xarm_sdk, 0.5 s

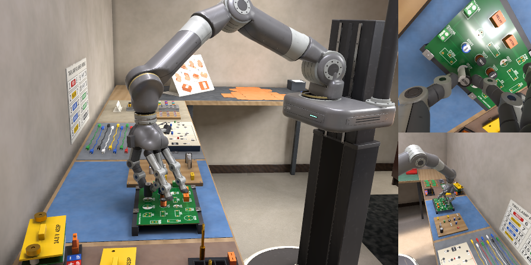R 725 56 71, -2 3 -100, -44 90 4, 21, tips 0 -23 176, 30 106 171, 0 21 179, -30 105 171. Base. Camera 1043 994 518, -43 -85 -29, -90 44 3
arm.set_servo_cartesian([724.8, 56.5, 70.9, 177.8, -0.2, -153.6])
arm.set_gripper_position(115)
arm.move_thumb(0.0, -22.9, 176.0)
arm.move_index(30.3, 105.7, 170.8)
arm.move_middle(0.0, 21.1, 178.5)
arm.move_ring(-30.3, 105.1, 171.0)
base.move(0.0, 0.0, 0.0)

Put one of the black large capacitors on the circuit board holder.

arm.set_servo_cartesian([725.3, 57.1, 62.5, 177.8, -0.1, -153.6])
arm.set_gripper_position(33)
arm.move_thumb(0.0, -17.8, 174.1)
arm.move_index(30.3, 105.3, 171.0)
arm.move_middle(0.0, 13.8, 176.2)
arm.move_ring(-30.3, 105.1, 170.7)
